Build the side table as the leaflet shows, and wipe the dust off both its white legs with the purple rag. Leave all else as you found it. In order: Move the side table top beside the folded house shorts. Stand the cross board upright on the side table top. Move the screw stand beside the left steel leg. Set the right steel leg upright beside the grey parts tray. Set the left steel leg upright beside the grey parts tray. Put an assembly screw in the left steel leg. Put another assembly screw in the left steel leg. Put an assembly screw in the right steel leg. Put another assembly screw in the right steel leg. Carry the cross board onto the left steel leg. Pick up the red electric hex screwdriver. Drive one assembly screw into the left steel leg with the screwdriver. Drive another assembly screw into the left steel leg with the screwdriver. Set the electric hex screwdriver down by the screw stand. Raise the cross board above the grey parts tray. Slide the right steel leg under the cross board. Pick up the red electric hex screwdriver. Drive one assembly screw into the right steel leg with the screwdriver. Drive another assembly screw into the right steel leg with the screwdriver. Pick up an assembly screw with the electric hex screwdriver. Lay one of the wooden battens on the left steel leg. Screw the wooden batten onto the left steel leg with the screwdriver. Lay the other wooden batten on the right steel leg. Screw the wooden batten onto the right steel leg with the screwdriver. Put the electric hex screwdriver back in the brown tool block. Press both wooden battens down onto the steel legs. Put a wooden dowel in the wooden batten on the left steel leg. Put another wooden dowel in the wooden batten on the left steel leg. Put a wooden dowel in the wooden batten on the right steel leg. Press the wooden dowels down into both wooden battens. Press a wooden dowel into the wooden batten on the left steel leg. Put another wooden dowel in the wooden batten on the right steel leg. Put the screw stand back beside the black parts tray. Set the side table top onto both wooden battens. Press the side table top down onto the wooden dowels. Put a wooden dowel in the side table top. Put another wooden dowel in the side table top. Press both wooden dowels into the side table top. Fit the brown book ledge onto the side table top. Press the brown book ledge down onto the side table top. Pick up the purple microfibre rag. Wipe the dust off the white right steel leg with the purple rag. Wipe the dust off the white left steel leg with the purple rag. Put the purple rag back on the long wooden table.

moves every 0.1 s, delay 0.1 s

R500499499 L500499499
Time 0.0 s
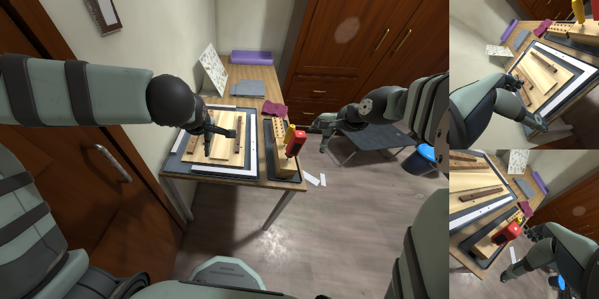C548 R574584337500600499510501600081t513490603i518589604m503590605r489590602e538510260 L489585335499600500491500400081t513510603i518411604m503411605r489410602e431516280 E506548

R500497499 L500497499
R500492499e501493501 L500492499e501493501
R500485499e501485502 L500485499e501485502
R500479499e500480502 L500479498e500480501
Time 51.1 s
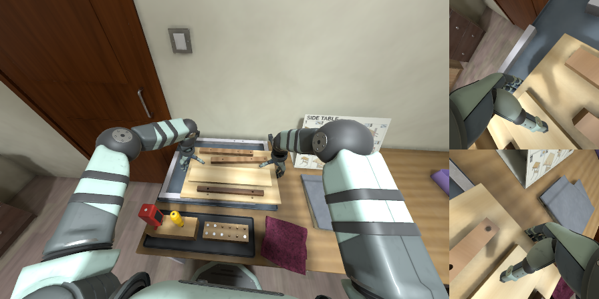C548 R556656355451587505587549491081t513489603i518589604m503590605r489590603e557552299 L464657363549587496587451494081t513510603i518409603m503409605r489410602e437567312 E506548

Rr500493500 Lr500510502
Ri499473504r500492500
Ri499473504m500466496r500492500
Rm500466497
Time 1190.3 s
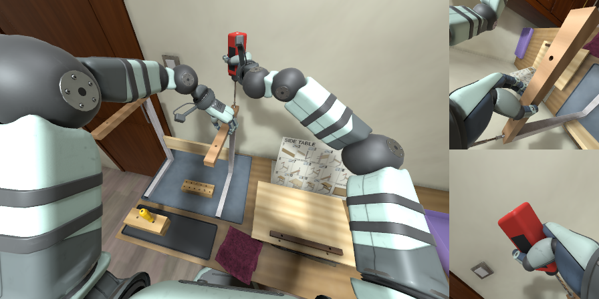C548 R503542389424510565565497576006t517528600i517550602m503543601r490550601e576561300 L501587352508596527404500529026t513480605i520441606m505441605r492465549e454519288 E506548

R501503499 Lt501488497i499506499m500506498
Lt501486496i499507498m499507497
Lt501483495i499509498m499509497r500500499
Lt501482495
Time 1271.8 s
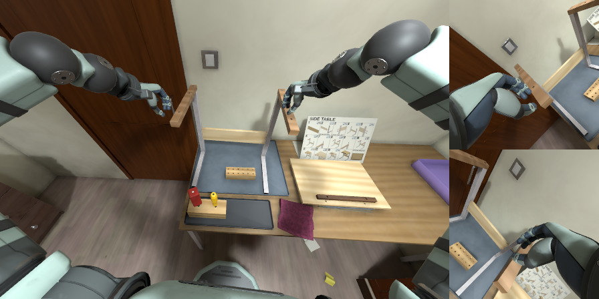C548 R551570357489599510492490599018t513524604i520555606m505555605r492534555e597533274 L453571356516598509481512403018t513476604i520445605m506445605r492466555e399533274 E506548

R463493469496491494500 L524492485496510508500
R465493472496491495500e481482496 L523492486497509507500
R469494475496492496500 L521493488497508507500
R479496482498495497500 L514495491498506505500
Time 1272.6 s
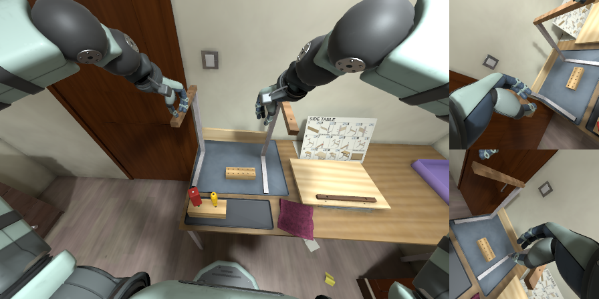C548 R529566339500600500472500596018t513524604i520555606m505555605r492534555e586523272 L467566348500600500460500408018t513476604i520445605m506445605r492466555e411523276 E506548

hold
hold
B503498500
B512493501
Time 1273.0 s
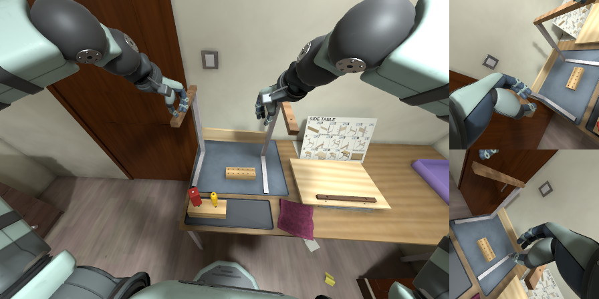C547 R529566339500600500472499596018t513524604i520555606m505555605r492534555e586523272 L467566348501600500460500408018t513476604i520445605m506445605r492466555e411523276 E506548

L502500500 B524485503
B534479504
B540475504
B542474504
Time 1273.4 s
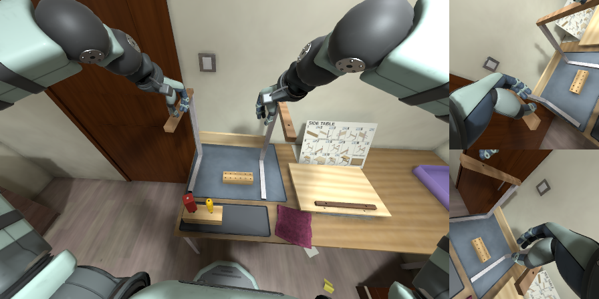C547 R530566340500600500472500596018t513524604i520555606m505555605r492534555e587523273 L468566349501600500460500408018t513476604i520445605m506445605r492466555e412523277 E506548

B539476504
B532481503
L495497492501500500500 B521488502
B508495501
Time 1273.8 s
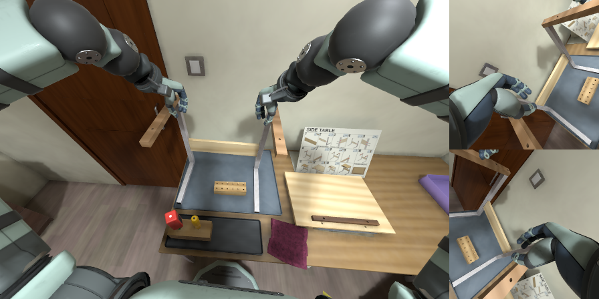C548 R529566338499600500472500596018t513524604i520555606m505555605r492534555e585522269 L466566347500600500460500408018t513476604i520445605m506445605r492466555e409523273 E506548

hold
L497498495
hold
hold
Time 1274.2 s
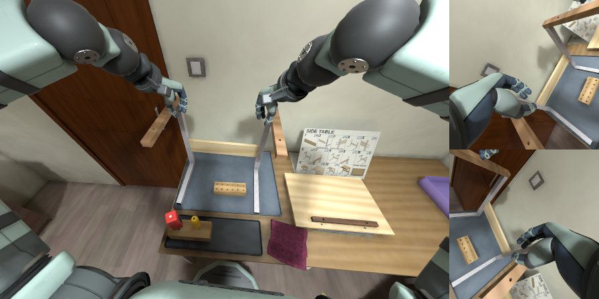C547 R529565339500600501472499596018t513524604i520555606m505555605r492534555e587523273 L467566348500600501460501408018t513476604i520445605m506445605r492466555e411523277 E506548

hold
hold
hold
hold
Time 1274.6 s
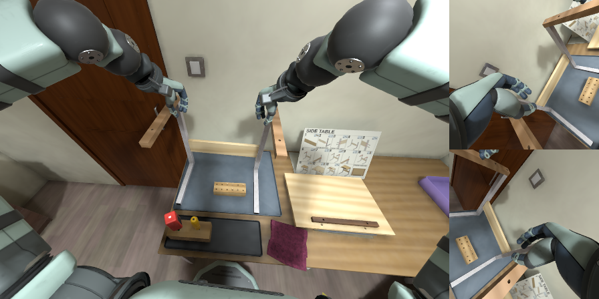C548 R529567339500600500472500596018t513524604i520555606m505555605r492534555e585523271 L467566348500600500460500408018t513476604i520445605m506445605r492466555e411523275 E506548

hold
R498504497
R495511497500499501500
R487525492501496502500
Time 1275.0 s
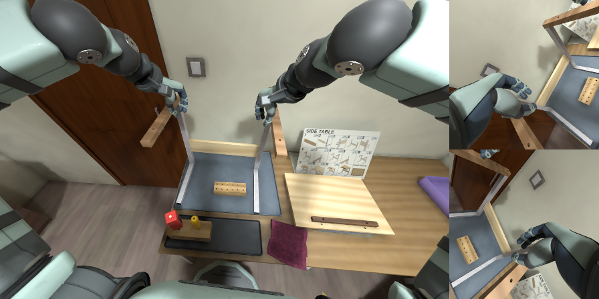C548 R528568339499600500471499596018t513524604i520555606m505555605r492534555e587524273 L467566348500600500460500408018t513476604i520445605m506445605r492466555e411523276 E506548

R480537486502494503500
R475545482502494503500
R472549481502493504500
R472551481502493504500e499522522
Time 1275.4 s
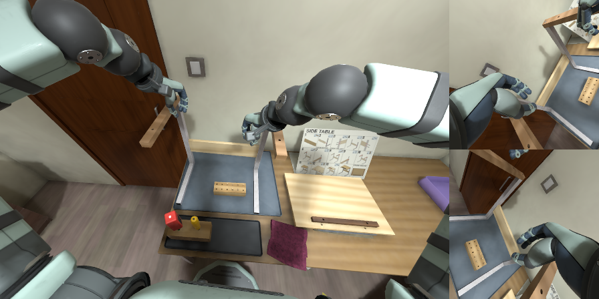C548 R517587332495600503462495593018t513524604i520555606m505555605r492534555e588530278 L467566348500600500460500408018t513476604i520445605m506445605r492466555e411523276 E506548

R474551481503493504500e496524524
R481553483504494504500e495527523
R490555485504496504500
R499558487505497503500
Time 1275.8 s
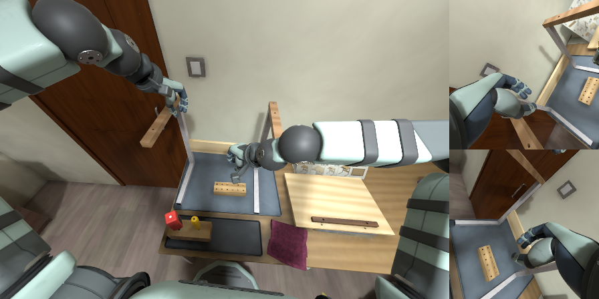C548 R509608326490599507456489589018t513524604i520555606m505555605r492534555e588538285 L467566348500600500460500408018t513476604i520445605m506445605r492466555e411523276 E506548

R506559488506498503500
R510559489507498504500e519557512
R511559490507498504500e527568505
R510555491506499503500e528567495
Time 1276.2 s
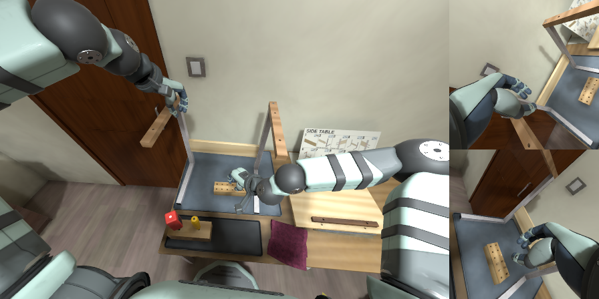C548 R511634321484598515453479586018t513524604i520555606m505555605r492534555e592556292 L467566348500600500460500408018t513476604i520445605m506445605r492466555e411523276 E506548

R510550492505500502500e526563487
R511545501504501501500e518553485
R513540514501502499500e506533492
R514533529497504497500e496513502
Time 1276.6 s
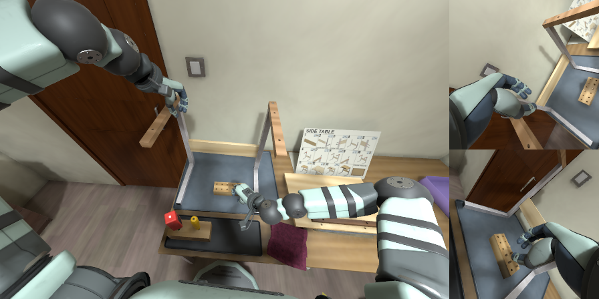C548 R516657322483596520455474585018t513524604i520555606m505555605r492534555e601585288 L467566348500600500460500408018t513476604i520445605m506445605r492466555e410523276 E506548

R515525544493506495500e485498512
R517519553491508493500e478493517
R518516556490509492500e473494519
R516517549490508493500e471501517
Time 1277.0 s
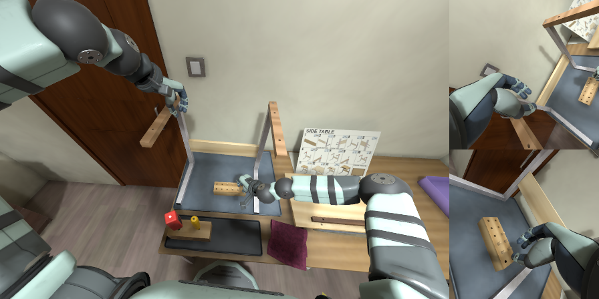C548 R522667340492599511461487591018t513524604i520555606m505555605r492534555e596585292 L467566348500600500460500408018t513476604i520445605m506445605r492466555e411523276 E506548

R513520539492507495500e472507514
R509524525495504496500e477514509
R505527511498502498500
R502523503500501499500
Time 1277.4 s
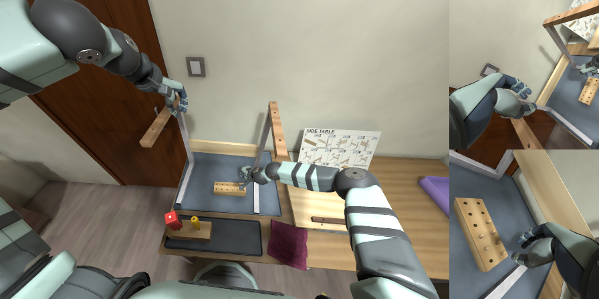C548 R528678355500600500469500595018t513524604i520555606m505555605r492534555e583589298 L467566348500600500460500408018t513476604i520445605m506445605r492466555e411523275 E506548

R502514500
R500506499
hold
hold
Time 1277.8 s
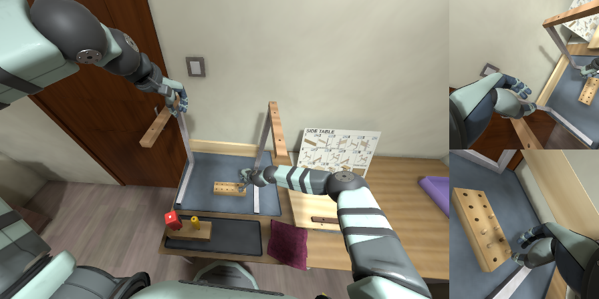C548 R528683356500600500469500595018t513524604i520555606m505555605r492534555e582592298 L467566348500600500460500408018t513476604i520445605m506445605r492466555e411523275 E506548

hold
R501499499
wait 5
R500499499
hold
hold
R500500499
R499502499
R499506499
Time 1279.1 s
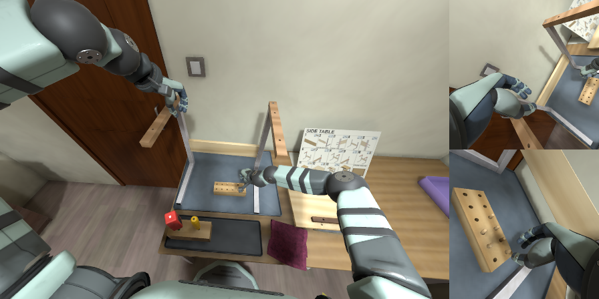C548 R528683356500600500469500595018t513524604i520555606m505555605r492534555e582592298 L467566348500600500460500408018t513476604i520445605m506445605r492466555e411523275 E506548

R499509498
R499511498
R499510499
R499509499
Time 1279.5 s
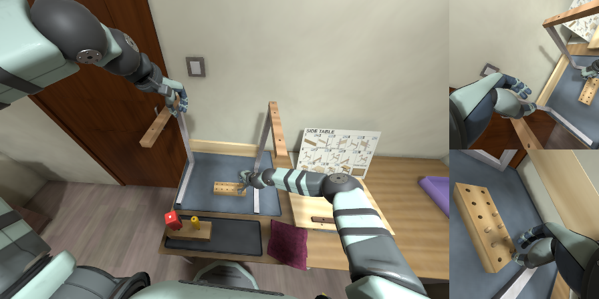C548 R527687356500600500469500595018t513524604i520555606m505555605r492534555e580594298 L467566348500600500460500408018t513476604i520445605m506445605r492466555e411523275 E506548

R500508499
R501505499
R501501499
hold
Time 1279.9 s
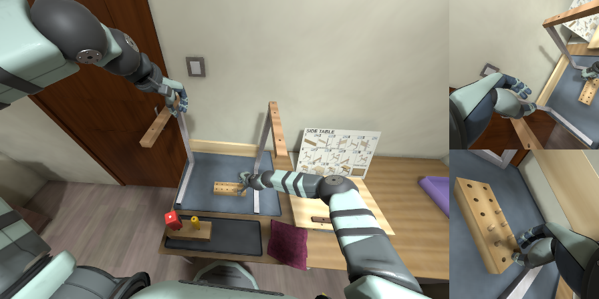C548 R527690356500600500469500595018t513524604i520555606m505555605r492534555e578597298 L467566348500600500460500408018t513476604i520445605m506445605r492466555e411523275 E506548

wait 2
R500500499t500503500i500496500m500497500
Rt500504500i500494500m500495500
Rt500504500i500494500
Rt500504500i500494500m500495500
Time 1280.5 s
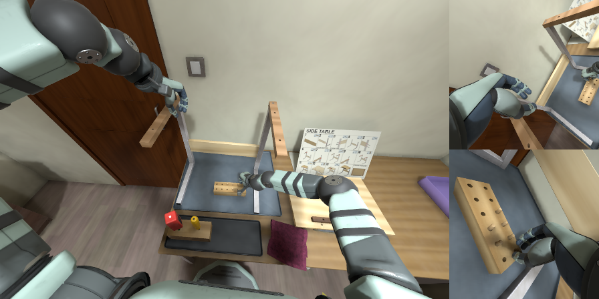C548 R527690356500600500469500595010t513527604i520550606m505551605r492534555e578597298 L467566348500600500460500408018t513476604i520445605m506445605r492466555e411523275 E506548

Rt500504500i500494500m500495500
Rt500504500i500493499m500495500
Rt500504500m500495500
Rm500495500
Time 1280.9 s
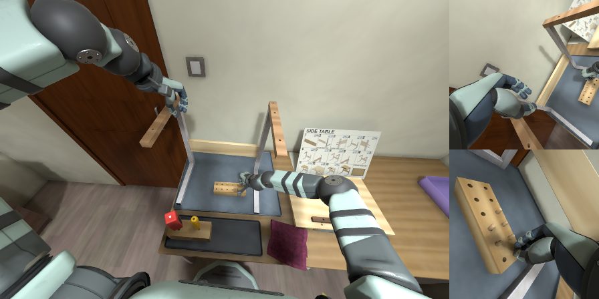C548 R527690356500600500469500595002t513531605i520543605m505546605r492534555e578597298 L467566348500600500460500408018t513476604i520445605m506445605r492466555e411523275 E506548

Rt500504499i499499500m500499499
Rt501508497i498497499m500498498r500500497
Rt500506498i499498499m500499498
Rt500506498i499496499m500496498
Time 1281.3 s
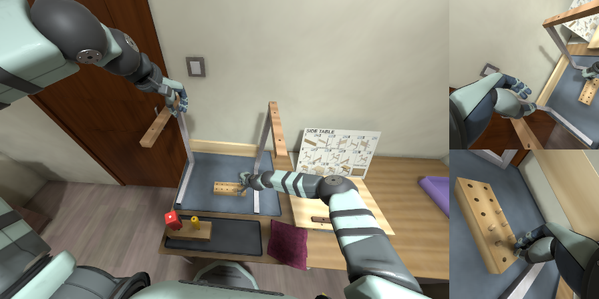C548 R527690356500600500469500595000t513532604i520542605m505546605r492534554e578597298 L467566348500600500460500408018t513476604i520445605m506445605r492466555e411523275 E506548

Rr500500498
Rr500500498
Rr500500498
hold
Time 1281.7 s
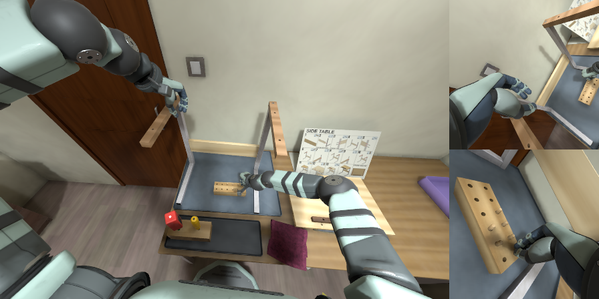C548 R527690356500600500469500595000t513532604i520541605m505546605r492534551e578597298 L467566348500600500460500408018t513476604i520445605m506445605r492466555e411523275 E506548

Rt500506498r500501498
Rm500495498
R500497499
R500491499r500501499
